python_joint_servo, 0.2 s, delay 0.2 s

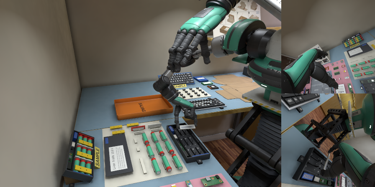R joints 46 63 -57 105 111 -86 -135, 351 -186 56, 14 42 -90, -94 35 1, 44, tips 15 7 124, 15 87 125, 7 44 65, -10 41 58, -21 41 53. L joints 97 13 -56 91 52 -110 60, 519 -10 408, 0 0 -100, -100 0 0, 96, tips 15 12 123, 21 -106 124, 4 -106 125, -13 -107 122, -28 -104 102. Torso joints 262. Base. Camera 833 347 531, -39 -82 -41, -90 44 -3
right.servo_j([0.799, 1.095, -0.998, 1.841, 1.943, -1.500, -2.358])
right.gripper.move(0.044)
right.move_thumb(0.015, 0.007, 0.124)
right.move_index(0.015, 0.087, 0.125)
right.move_middle(0.007, 0.044, 0.065)
right.move_ring(-0.010, 0.041, 0.058)
right.move_little(-0.021, 0.041, 0.053)
left.servo_j([1.687, 0.234, -0.977, 1.589, 0.916, -1.925, 1.042])
left.gripper.move(0.096)
left.move_thumb(0.015, 0.012, 0.123)
left.move_index(0.021, -0.106, 0.124)
left.move_middle(0.004, -0.106, 0.125)
left.move_ring(-0.013, -0.107, 0.122)
left.move_little(-0.028, -0.104, 0.102)
torso.move(0.262)
base.move(0.000, 0.000, 0.000)

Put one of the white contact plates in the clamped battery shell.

right.servo_j([1.027, 0.832, -1.170, 1.736, 1.734, -1.800, -1.944])
right.gripper.move(0.029)
right.move_thumb(0.015, 0.015, 0.124)
right.move_index(0.015, 0.079, 0.126)
right.move_middle(0.007, 0.045, 0.063)
right.move_ring(-0.010, 0.042, 0.056)
right.move_little(-0.021, 0.042, 0.051)
left.servo_j([1.691, 0.233, -0.975, 1.587, 0.917, -1.927, 1.041])
torso.move(0.260)
